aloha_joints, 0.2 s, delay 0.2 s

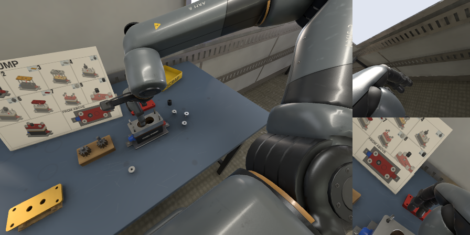R joints 127 77 -110 128 -99 59 -101, 453 -90 953, 0 2 -100, 100 2 1, 68, tips 16 5 123, 27 89 125, 6 89 124, -13 40 67. L joints -35 59 64 134 61 -101 45, 312 566 1011, 0 1 -100, -70 -71 -1, 96, tips 17 13 122, 29 -106 123, 6 -107 125, -18 -107 121. Torso joints 531. Base. Camera 117 -42 1284, 57 -35 -74, -52 -85 0
[-0.616, 1.038, 1.125, 2.347, 1.059, -1.763, 0.778, 1.00, 0.017, 0.013, 0.122, 0.029, -0.106, 0.123, 0.006, -0.107, 0.125, -0.018, -0.107, 0.121, 2.222, 1.342, -1.924, 2.238, -1.720, 1.036, -1.762, 0.71, 0.016, 0.005, 0.123, 0.027, 0.089, 0.125, 0.006, 0.089, 0.124, -0.013, 0.040, 0.067, 0.531, 0.000, 0.000, 0.000]

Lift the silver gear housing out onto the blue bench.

[-0.617, 1.036, 1.123, 2.348, 1.056, -1.761, 0.778, 1.00, 0.017, 0.013, 0.122, 0.029, -0.106, 0.123, 0.006, -0.107, 0.125, -0.018, -0.107, 0.121, 2.220, 1.410, -1.943, 2.259, -1.718, 1.047, -1.828, 0.71, 0.016, 0.004, 0.123, 0.027, 0.089, 0.125, 0.006, 0.089, 0.124, -0.013, 0.040, 0.067, 0.532, 0.000, 0.000, 0.000]
